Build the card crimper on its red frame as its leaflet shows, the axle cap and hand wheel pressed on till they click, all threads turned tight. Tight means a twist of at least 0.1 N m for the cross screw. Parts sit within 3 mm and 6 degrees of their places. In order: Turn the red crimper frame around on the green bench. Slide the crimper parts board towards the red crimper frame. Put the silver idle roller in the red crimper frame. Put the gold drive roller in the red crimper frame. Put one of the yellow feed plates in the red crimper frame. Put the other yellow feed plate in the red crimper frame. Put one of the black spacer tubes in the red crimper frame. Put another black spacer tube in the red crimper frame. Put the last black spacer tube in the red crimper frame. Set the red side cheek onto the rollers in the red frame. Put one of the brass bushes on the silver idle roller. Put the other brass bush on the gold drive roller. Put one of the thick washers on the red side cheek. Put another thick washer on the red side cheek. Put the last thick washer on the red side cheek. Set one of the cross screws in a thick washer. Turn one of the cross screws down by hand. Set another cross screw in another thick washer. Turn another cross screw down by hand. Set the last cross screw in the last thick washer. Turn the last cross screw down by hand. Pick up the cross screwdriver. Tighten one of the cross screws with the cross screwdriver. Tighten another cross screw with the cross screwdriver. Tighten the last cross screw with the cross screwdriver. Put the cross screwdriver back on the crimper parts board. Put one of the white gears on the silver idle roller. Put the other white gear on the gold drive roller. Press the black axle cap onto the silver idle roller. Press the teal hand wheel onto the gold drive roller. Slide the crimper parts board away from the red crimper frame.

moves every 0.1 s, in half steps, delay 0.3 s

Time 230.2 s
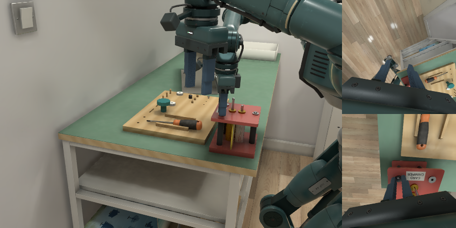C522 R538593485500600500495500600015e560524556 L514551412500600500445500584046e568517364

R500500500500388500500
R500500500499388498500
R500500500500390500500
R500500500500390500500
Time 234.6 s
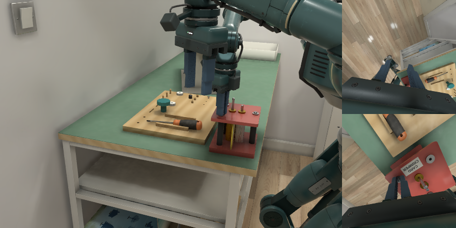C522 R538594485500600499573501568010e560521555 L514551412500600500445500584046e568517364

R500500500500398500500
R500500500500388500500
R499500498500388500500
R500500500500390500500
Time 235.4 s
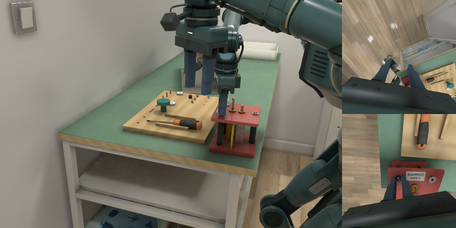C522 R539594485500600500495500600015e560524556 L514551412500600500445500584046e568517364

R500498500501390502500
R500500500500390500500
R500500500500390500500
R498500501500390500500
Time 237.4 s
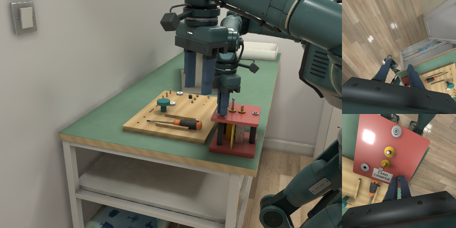C522 R539594485500600499520499402010e559534558 L514551412500600500445500584046e568517364

R499500503500610500500
R499500503502610499500
R499500503502612499500
R501500502502612499500
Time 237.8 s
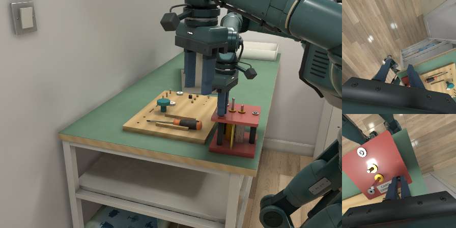C522 R539594485500600499441499419010e559532557 L514551412500600500445500584046e568517364

R501500502502610499500
R502500504502610499500e503484501
R502500504502610499500
R502500504502612499500
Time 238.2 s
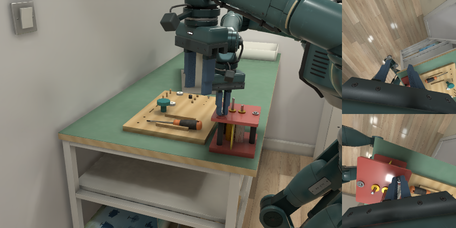C522 R538594485500600499401500490010e559531557 L514551412500600500445500584046e568517364

R502500504502612499500
R502500504502612499500
R503500503502610499500e504482498
R503500503502610499500
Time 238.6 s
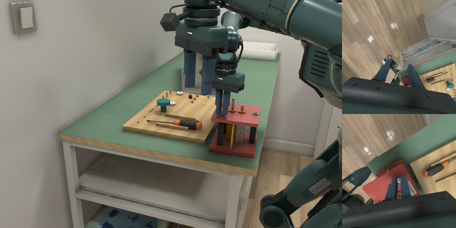C522 R538594485500600499425500567010e559528557 L514551412500600500445500584046e568517364

R503500503502610499500
R503500503501612497500
R503500503501612497500
R503500501502610499500e505474491
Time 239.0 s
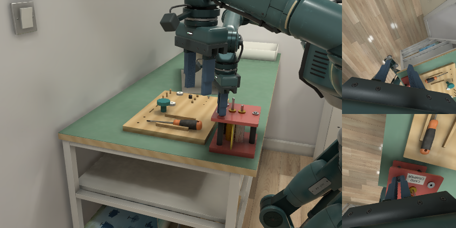C522 R538594485499600499499501600010e560525556 L514551412500600500445500584046e568517364

R503500501502610499500
R503500501502604499500
R503500501500564500500
R503500501500524500500
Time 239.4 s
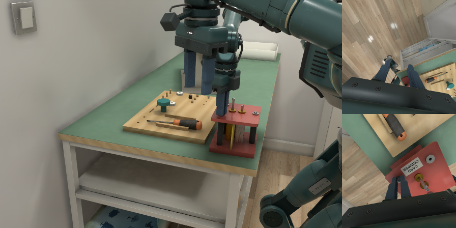C522 R538594485500600499573501568010e560521555 L514551412500600500445500584046e568517364

hold
hold
R503500501499498498510
hold
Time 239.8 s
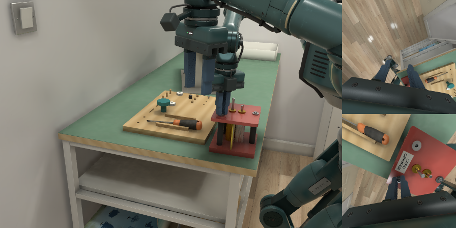C522 R538594485499600499594501534010e561518554 L514551412500600500445500584046e568517364

hold
hold
R497498499
R498488501
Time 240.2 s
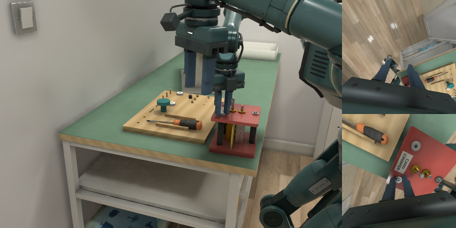C522 R539594485500600499594500535020e561518554 L514551412500600500445500584046e568517364

R501478502500498500500
R500460515501490502500
R501452535503476501500
R501470568500454500500
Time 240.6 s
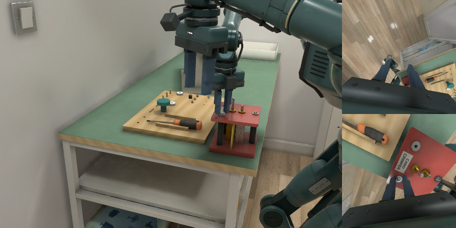C522 R538592486500600499594500535020e561518554 L514551412500600500445500584046e568517364

R500496595500434500500
R500514606500426500500
R500520606500422500500
R502522605502422499500
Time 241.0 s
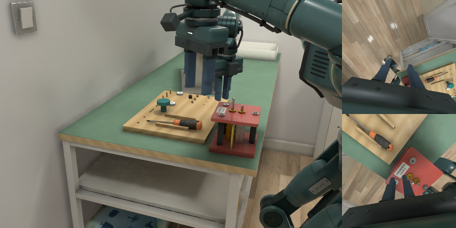C522 R539585496499600499582501558020e565515562 L514551412500600500445500584046e568517364

R503524607503422501500
R500524606501422502500
R500526606500422500500e562524568
R500526606502424499500
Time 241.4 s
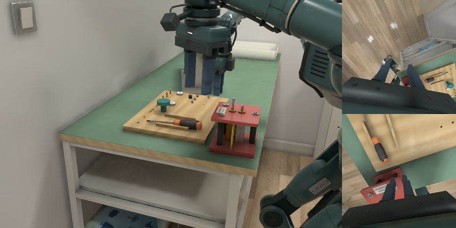C522 R539589519499600499537501593020e574521582 L514551412500600500445500584046e568517364

R500524606502424499500
R501524607502422499500
R500524606500422500500
R500526606500422500500
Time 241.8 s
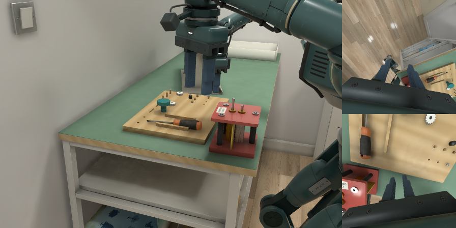C522 R539595543499600499480500598020e587527597 L514551412500600500445500584046e568517364

R500526606501422502500e557516529
R500524606503422501500e547512520
R501524603502424499500e541514516
R501532588500434500500e530518513
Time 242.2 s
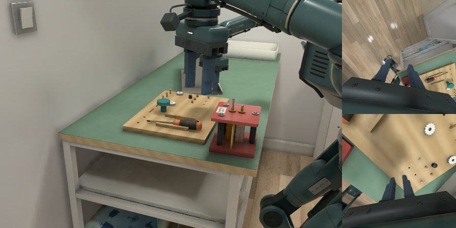C522 R540600566499600499430500571020e600533606 L514551412500600500445500584046e568517364

R501540568500450500500e519512507
R500532538503472501500e508508503
R499516512503490501500
R500506500500498500500
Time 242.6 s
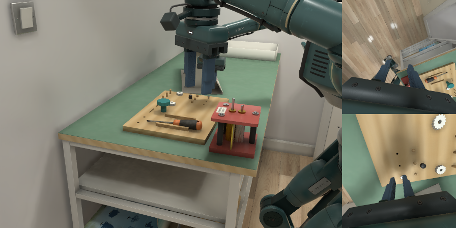C522 R540607587499600499404500527020e609536610 L514551412500600500445500584046e568517364

R500502500
hold
hold
R498524501
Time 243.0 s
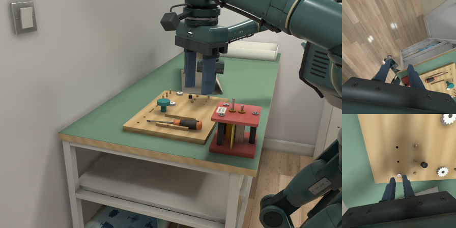C522 R540610590499600499402499519020e610538610 L514551412500600500445500584046e568517364

R498546501
R500542500
R500520500
R500506500
hold
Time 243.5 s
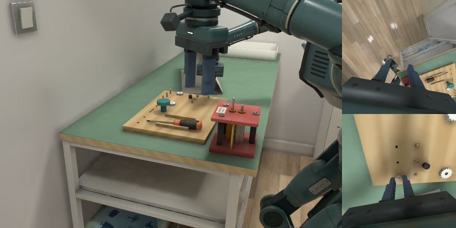C522 R540615590499600500402499519020e609539610 L514551412500600500445500584046e568517364

hold
R500500500500500500480
hold
hold
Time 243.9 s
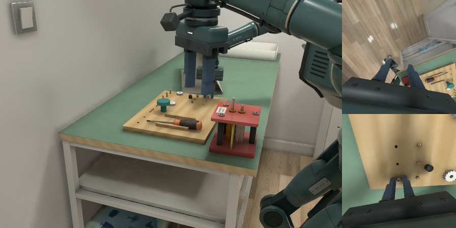C522 R540618590499600500402499519020e609540610 L514551412500600500445500584046e568517364

hold
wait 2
R500484500
R501466497500496500500
R501454478500482500500
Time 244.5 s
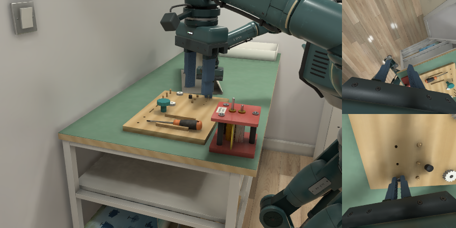C522 R540618590499600500402499519010e609540610 L514551412500600500445500584046e568517364

R502452453500464500500
R503458430500444500500
R504466414500430500500e473480488
R505470407500424500500
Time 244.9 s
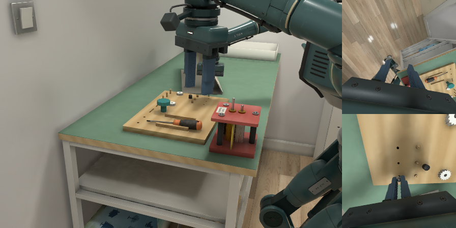C522 R540612588499600499401499514010e610538610 L514551412500600500445500584046e568517364

R506470403500424500500
R506470403500424500500
R505470405500424500500
R505470405500422500500
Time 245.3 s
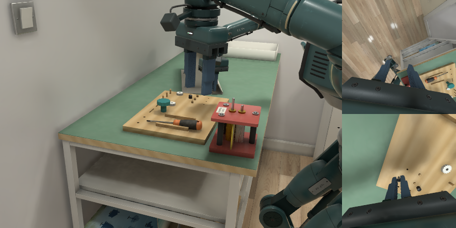C522 R541604571499600500406499465010e605535608 L514551412500600500445500584046e568518364

R505472405500424500500e447478467
R506470404499424498500e444476460
R507470406499424498500e444480455
R506472409500424500500e443486449
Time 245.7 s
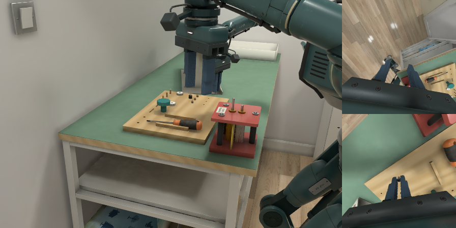C522 R542597550499600500441499419010e594532603 L514551412500600500445500584046e568518364

R504474408500424500500e447482447
R504474408500426500500
R504476410500430500500
R504492423500440500500
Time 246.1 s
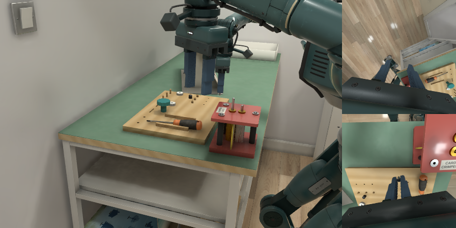C522 R543591529499600500495500400010e582527593 L514551412500600500445500584046e568517364

R504510443498454501500
R501516469498474501500
R500512491
R500506500
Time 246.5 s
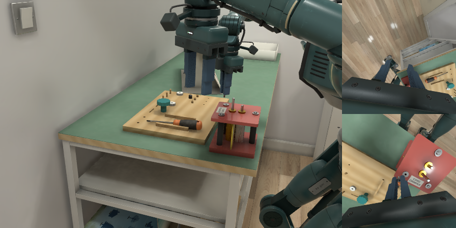C522 R544587510499600500545500411010e571525580 L514551412500600500445500584046e568517364

hold
hold
hold
R501502502
